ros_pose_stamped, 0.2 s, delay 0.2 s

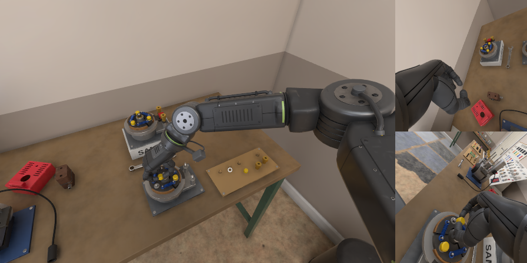R 419 93 105, -1 -1 -100, -33 95 0, 5, tips 15 26 90, 15 49 92, 5 38 53, -8 36 47, -19 35 42. L 419 433 366, 0 0 -100, -95 30 0, 4, tips 15 -27 91, 15 -51 91, 6 -36 63, -8 -34 55, -18 -33 50. Base. Camera 136 0 543, 73 -2 -68, -3 -100 0
right_pose: {position: {x: 0.4189, y: 0.0930, z: 0.1052}, orientation: {x: 0.165, y: -0.986, z: 0.002, w: 0.003}}
right_gripper: {position: 0.0048}
right_thumb: {thumb_x: 0.0148, thumb_y: 0.0259, thumb_z: 0.0902}
right_index: {index_x: 0.0152, index_y: 0.0489, index_z: 0.0919}
right_middle: {middle_x: 0.0054, middle_y: 0.0378, middle_z: 0.0525}
right_ring: {ring_x: -0.0085, ring_y: 0.0355, ring_z: 0.0471}
right_little: {little_x: -0.0188, little_y: 0.0352, little_z: 0.0424}
left_pose: {position: {x: 0.4193, y: 0.4328, z: 0.3658}, orientation: {x: 0.590, y: -0.808, z: 0.002, w: 0.000}}
left_gripper: {position: 0.0036}
left_thumb: {thumb_x: 0.0147, thumb_y: -0.0274, thumb_z: 0.0908}
left_index: {index_x: 0.0150, index_y: -0.0510, index_z: 0.0914}
left_middle: {middle_x: 0.0056, middle_y: -0.0362, middle_z: 0.0625}
left_ring: {ring_x: -0.0083, ring_y: -0.0339, ring_z: 0.0553}
left_little: {little_x: -0.0176, little_y: -0.0328, little_z: 0.0497}
base: {forward: 0.0000, left: 0.0000, turn_left: 0.000}

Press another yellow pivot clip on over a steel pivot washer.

right_pose: {position: {x: 0.4159, y: 0.1084, z: 0.0849}, orientation: {x: 0.171, y: -0.985, z: -0.001, w: -0.002}}
right_gripper: {position: 0.0000}
right_thumb: {thumb_x: 0.0149, thumb_y: 0.0323, thumb_z: 0.0878}
right_index: {index_x: 0.0164, index_y: 0.0428, index_z: 0.0891}
right_middle: {middle_x: 0.0054, middle_y: 0.0373, middle_z: 0.0529}
right_ring: {ring_x: -0.0088, ring_y: 0.0348, ring_z: 0.0476}
right_little: {little_x: -0.0179, little_y: 0.0347, little_z: 0.0428}
left_pose: {position: {x: 0.4195, y: 0.4322, z: 0.3659}, orientation: {x: 0.589, y: -0.808, z: 0.002, w: 0.000}}
left_gripper: {position: 0.0037}
left_thumb: {thumb_x: 0.0146, thumb_y: -0.0275, thumb_z: 0.0907}
left_index: {index_x: 0.0154, index_y: -0.0509, index_z: 0.0914}
left_middle: {middle_x: 0.0055, middle_y: -0.0364, middle_z: 0.0620}
left_ring: {ring_x: -0.0084, ring_y: -0.0339, ring_z: 0.0549}
left_little: {little_x: -0.0173, little_y: -0.0329, little_z: 0.0495}
